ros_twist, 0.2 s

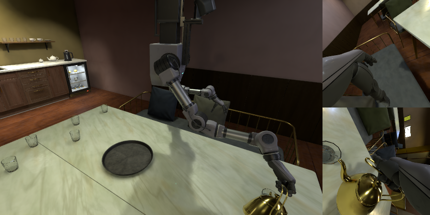R 605 -487 199, -25 -53 -81, 95 -29 -11, 0, tips 63 97 79, 21 40 69, 5 46 78, -11 39 66, -30 52 79. L 378 370 149, 0 0 -100, -100 0 0, 96, tips 15 12 123, 26 -105 124, 5 -106 125, -16 -106 122, -40 -102 103. Base. Camera 301 -1072 792, -29 87 -41, 95 32 1

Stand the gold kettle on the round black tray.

right_twist: {linear: {x: 0.000, y: 0.000, z: 0.000}, angular: {x: 0.00, y: 0.00, z: 0.00}}
right_gripper: {position: 0.000}
right_thumb: {thumb_x: 0.000, thumb_y: 0.000, thumb_z: 0.000}
right_index: {index_x: 0.000, index_y: 0.000, index_z: 0.000}
right_middle: {middle_x: 0.000, middle_y: 0.000, middle_z: 0.000}
right_ring: {ring_x: 0.000, ring_y: 0.000, ring_z: 0.000}
right_little: {little_x: 0.000, little_y: 0.000, little_z: 0.000}
left_twist: {linear: {x: 0.000, y: 0.000, z: 0.000}, angular: {x: 0.00, y: 0.00, z: 0.00}}
left_gripper: {position: 0.096}
left_thumb: {thumb_x: 0.000, thumb_y: 0.000, thumb_z: 0.000}
left_index: {index_x: 0.000, index_y: 0.000, index_z: 0.000}
left_middle: {middle_x: 0.000, middle_y: 0.000, middle_z: 0.000}
left_ring: {ring_x: 0.000, ring_y: 0.000, ring_z: 0.000}
left_little: {little_x: 0.000, little_y: 0.000, little_z: 0.000}
cmd_vel: {linear: {x: 0.000, y: 0.000}, angular: {z: 0.00}}
